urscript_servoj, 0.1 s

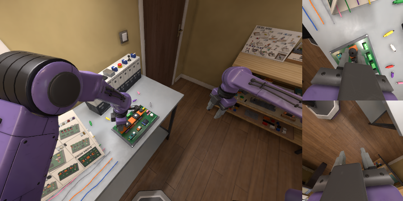R joints 107 71 76 109 -48 -110 -33, 473 -333 1071, 0 0 -100, 97 26 0, 49. L joints 135 -15 11 100 1 -46 143, 478 156 951, -5 20 -98, 97 24 0, 25. Torso joints 829. Base. Camera 130 -4 1544, 68 -3 -74, -5 -100 0
servoj([1.8710, 1.2401, 1.3304, 1.8941, -0.8398, -1.9244, -0.5691]) # right
rq_move(122) # right
servoj([2.3541, -0.2589, 0.1851, 1.7495, 0.0113, -0.8054, 2.4906]) # left
rq_move(188) # left
set_torso([0.829])
set_base([0.000, 0.000, 0.0000])

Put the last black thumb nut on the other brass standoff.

servoj([2.3473, -0.2661, 0.1862, 1.7476, 0.0118, -0.7988, 2.4935]) # left
rq_move(254) # left
set_base([0.000, 0.000, 0.0001])
